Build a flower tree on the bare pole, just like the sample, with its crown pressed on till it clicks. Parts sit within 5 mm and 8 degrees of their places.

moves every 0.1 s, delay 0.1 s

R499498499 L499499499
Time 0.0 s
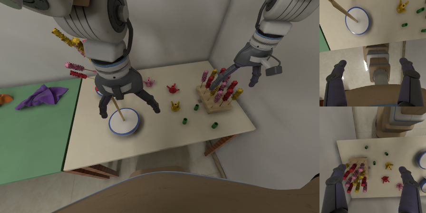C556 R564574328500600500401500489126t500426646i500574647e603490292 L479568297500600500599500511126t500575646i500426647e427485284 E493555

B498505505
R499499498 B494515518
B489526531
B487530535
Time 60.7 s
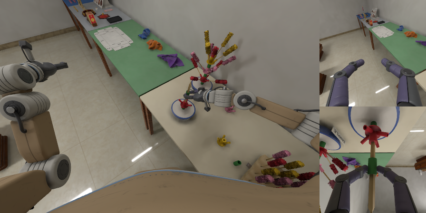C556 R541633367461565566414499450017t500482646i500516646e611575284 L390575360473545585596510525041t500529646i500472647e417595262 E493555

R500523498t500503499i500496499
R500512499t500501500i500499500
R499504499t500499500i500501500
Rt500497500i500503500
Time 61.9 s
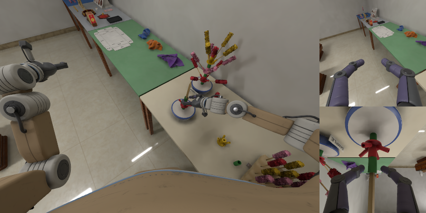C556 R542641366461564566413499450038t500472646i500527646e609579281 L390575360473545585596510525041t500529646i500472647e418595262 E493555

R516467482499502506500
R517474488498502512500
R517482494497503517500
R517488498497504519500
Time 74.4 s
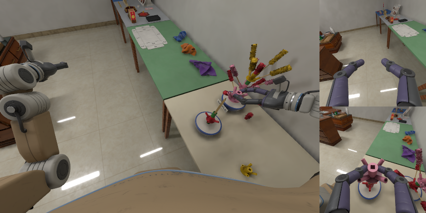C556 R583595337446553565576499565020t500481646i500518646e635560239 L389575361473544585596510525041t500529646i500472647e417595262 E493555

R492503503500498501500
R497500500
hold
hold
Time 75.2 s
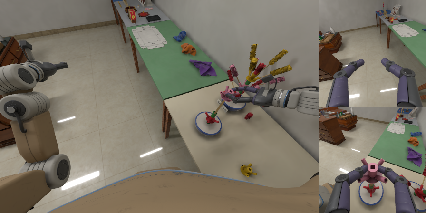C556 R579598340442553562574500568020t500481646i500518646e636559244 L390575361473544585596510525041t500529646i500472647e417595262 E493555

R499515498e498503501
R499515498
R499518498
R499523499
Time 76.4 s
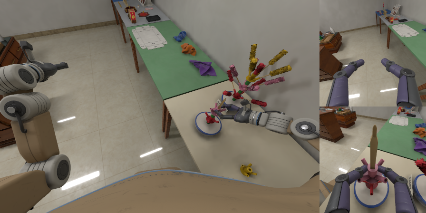C556 R578632340442553562574500568020t500481646i500518646e627575244 L390576361473544585596510525041t500529646i500472647e417595262 E493555

Rt500497500i500503500
Rt500495500i500505500
Rt500490500i500510500
Rt500493500i500508500
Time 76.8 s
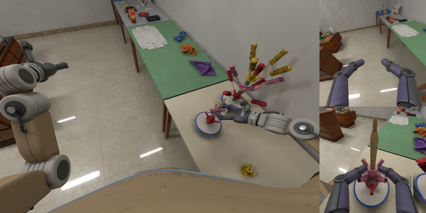C556 R578633340443553562574500568028t500477646i500522646e626576244 L390576361473544585596510525041t500529646i500472647e417595262 E493555

hold
hold
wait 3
E493501
E474504
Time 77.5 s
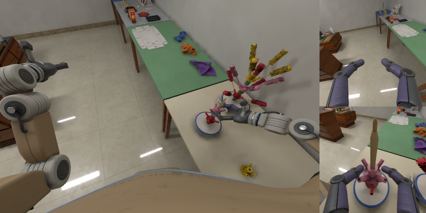C556 R578633340443553562574500568041t500471646i500529646e626575244 L389576361473544585596510526041t500529646i500472647e417595262 E493555

E444508
E410513
E380517
R499498498 E358520
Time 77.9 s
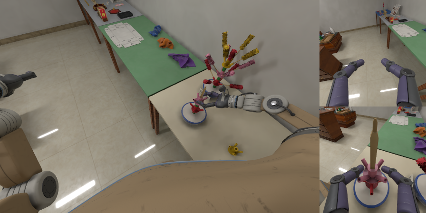C558 R550632357429553547555500584041t500471646i500529646e620575276 L362575331453544576587510548041t500529646i500472647e413595242 E479558

R499498498 E348521
E348521
E358520
E378517
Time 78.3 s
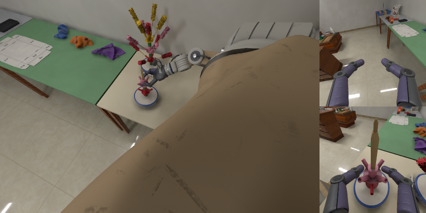C563 R468631365415553495495500600041t500471646i500529646e572574342 L332574232417544533541510590041t500529646i500472647e426593191 E443563

E407513
E444508
hold
hold
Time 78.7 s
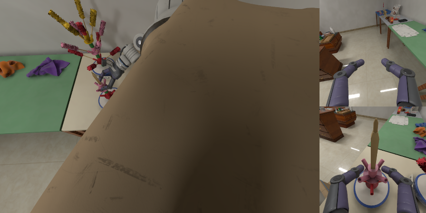C566 R421630345423553464457500591041t500471646i500529646e527573363 L346573171410544499504510599041t500529646i500472647e448593168 E421566

hold
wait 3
E501500
E513497
E537492
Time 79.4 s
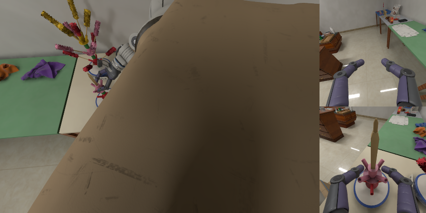C566 R420630344424553462456500590041t500471646i500529646e525573363 L347573168410544498503510599041t500529646i500472647e450593167 E420566

E569484
E602477
E628470
E646466
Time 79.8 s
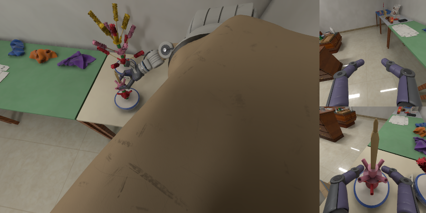C562 R455631361416553487485500599041t500471646i500529646e561574348 L333574215414544525532510594041t500529646i500472647e431594184 E437562

E654464
E651465
E636469
E612474
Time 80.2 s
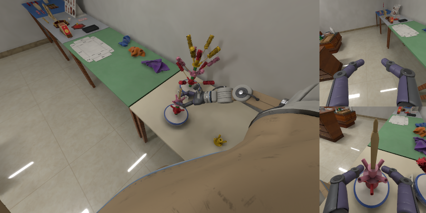C554 R538633360425553540547500588041t500471646i500529646e616576285 L354576316446544571582510556041t500529646i500472647e413596232 E474553

E581482
E547489
hold
hold
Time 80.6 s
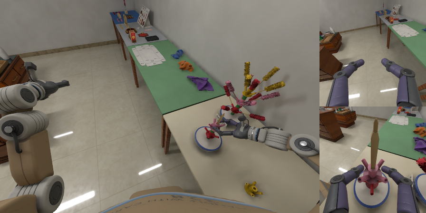C549 R578634338443553563574500567041t500471646i500529646e626577242 L390578359473544585596510525041t500529646i500472647e417597260 E493549

hold
hold
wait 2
R505490493
R510480486
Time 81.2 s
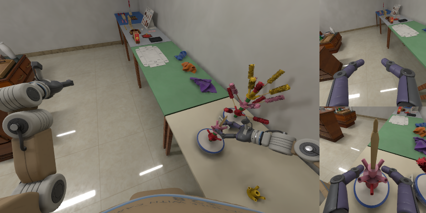C549 R580634337444553563575500566041t500471646i500529646e626578240 L391578360474544586597510524041t500529646i500472647e417597261 E494549

R511474479499501499500
R505473475499503497500
R484485475497506495500
R463500478495510493500e492511487
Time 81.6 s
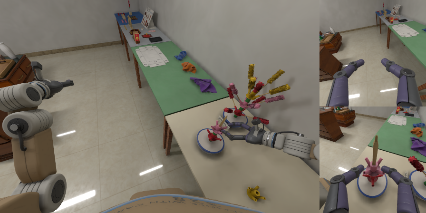C549 R584625329446555564576499565041t500471646i500529646e631569232 L391578360474544586597510524041t500529646i500472647e417597261 E494549

R452508486496510493500
R450510495497509494500
R449512502498507496500
R450512506499505497500
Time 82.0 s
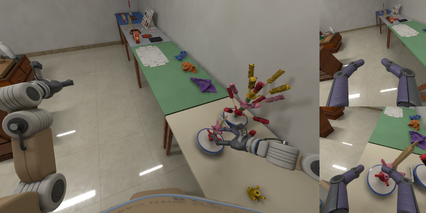C549 R567628324461563567584495554041t500471646i500529646e625579229 L391577360474544586597510524041t500529646i500472647e417597261 E494549

R450512510499504498500
R452511511499504499500
R454511512500503499500
R457511512500502499500
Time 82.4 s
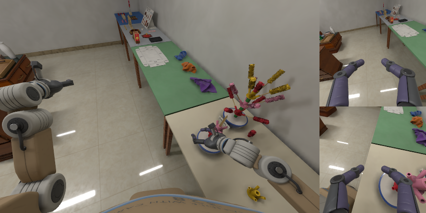C549 R546634328467565568588494548041t500471646i500529646e603597233 L392577360474544586597510524041t500529646i500472647e417597261 E494549

R465509510500502500500
R475506507500502500500
R487503503
hold
